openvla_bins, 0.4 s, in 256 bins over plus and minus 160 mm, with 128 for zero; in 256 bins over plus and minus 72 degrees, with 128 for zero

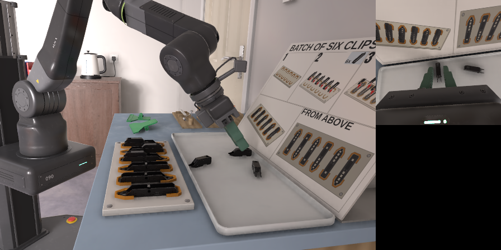R 116 38 593, 56 78 29, 15 25 -96, 24. Camera 214, 4 -97 -24

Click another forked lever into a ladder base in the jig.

128 132 129 128 128 128 55
